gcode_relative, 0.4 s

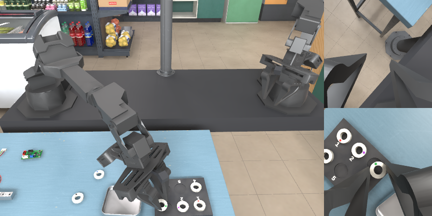R 544 -41 30, 20 33 -92, 86 -51 0, 25. L 300 277 140, 11 -23 -97, -90 -44 0, 38. Camera 872 -45 488, -84 2 -55, 2 100 0

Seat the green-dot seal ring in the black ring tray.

T1 G91 G1 X-2.2 Y6.7 Z-8.3 A-0.1 B0.0 C0.1 S20.5
T2 G91 G1 X0.0 Y0.0 Z0.0 A0.0 B0.0 C0.0 S37.6
